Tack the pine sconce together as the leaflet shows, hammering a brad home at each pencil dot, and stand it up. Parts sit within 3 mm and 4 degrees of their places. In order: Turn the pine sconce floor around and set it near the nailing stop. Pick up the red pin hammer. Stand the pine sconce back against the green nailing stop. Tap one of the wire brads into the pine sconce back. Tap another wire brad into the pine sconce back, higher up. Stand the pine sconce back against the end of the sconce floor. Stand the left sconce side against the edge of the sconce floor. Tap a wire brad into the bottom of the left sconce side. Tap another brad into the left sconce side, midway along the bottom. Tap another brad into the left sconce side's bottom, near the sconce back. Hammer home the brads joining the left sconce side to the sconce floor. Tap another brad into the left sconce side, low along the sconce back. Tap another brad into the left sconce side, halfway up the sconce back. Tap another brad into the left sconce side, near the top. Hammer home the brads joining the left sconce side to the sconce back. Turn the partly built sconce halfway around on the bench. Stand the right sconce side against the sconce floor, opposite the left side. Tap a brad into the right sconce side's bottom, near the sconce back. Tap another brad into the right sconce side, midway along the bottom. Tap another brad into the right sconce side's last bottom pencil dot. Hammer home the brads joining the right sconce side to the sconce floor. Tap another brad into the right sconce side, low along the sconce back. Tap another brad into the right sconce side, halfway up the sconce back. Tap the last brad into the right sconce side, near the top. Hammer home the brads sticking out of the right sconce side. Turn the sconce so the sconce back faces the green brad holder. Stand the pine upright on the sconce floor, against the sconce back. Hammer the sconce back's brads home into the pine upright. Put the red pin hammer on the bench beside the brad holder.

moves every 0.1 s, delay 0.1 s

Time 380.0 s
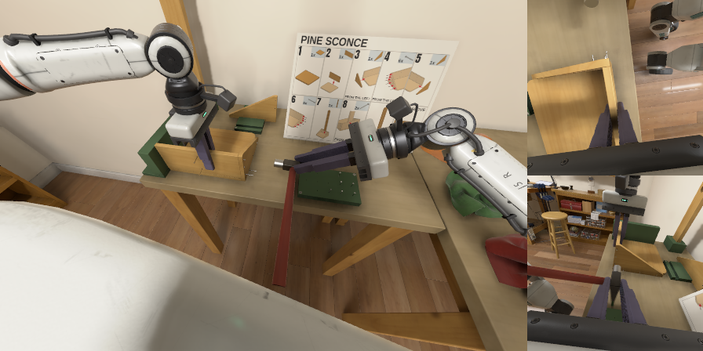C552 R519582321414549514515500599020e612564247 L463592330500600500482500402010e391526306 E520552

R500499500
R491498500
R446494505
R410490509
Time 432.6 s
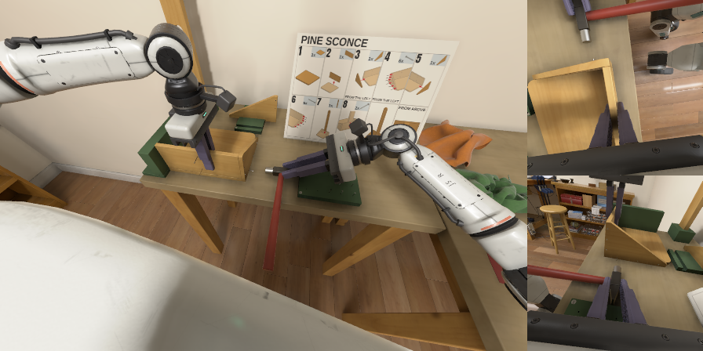C552 R514599331415551511513500599021e601572255 L463592330500600501481501402010e391527306 E520552

hold
hold
R461500502
R435500502
R480500498
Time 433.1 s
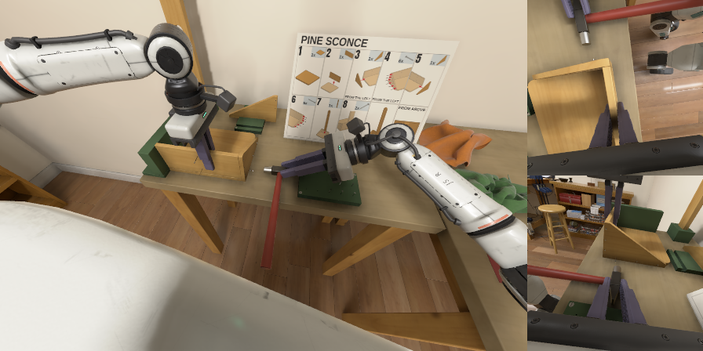C552 R508599332415551511513500599021e598572257 L463592330500600501481501402010e391528306 E520552

R525499495
R534502498 L497501501
R523499501 L497501501
R506499502
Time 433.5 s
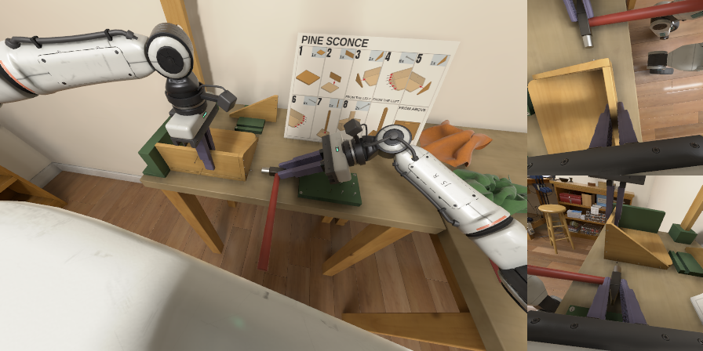C552 R512599331415551511513500599021e600572255 L463592330500600501481501402010e391527306 E520552

hold
hold
hold
R461500501499501501500
